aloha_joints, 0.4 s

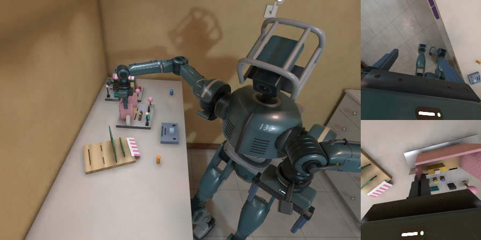R joints 81 115 -88 86 95 -85 17, 187 -681 902, 0 1 -100, -73 -69 -1, 4. L joints -26 135 51 113 132 -87 52, 360 211 1110, 0 0 -100, 0 -100 0, 110. Torso joints 344. Base. Camera 777 227 1624, -61 -51 -60, -68 72 7
[-0.456, 2.352, 0.893, 1.979, 2.303, -1.522, 0.906, 1.00, 1.411, 2.010, -1.528, 1.494, 1.654, -1.482, 0.293, 0.04, 0.344, 0.000, 0.000, 0.000]

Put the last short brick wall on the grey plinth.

[-0.455, 2.351, 0.893, 1.980, 2.303, -1.522, 0.906, 1.00, 1.409, 2.007, -1.541, 1.492, 1.655, -1.466, 0.292, 0.00, 0.344, 0.000, 0.000, 0.000]
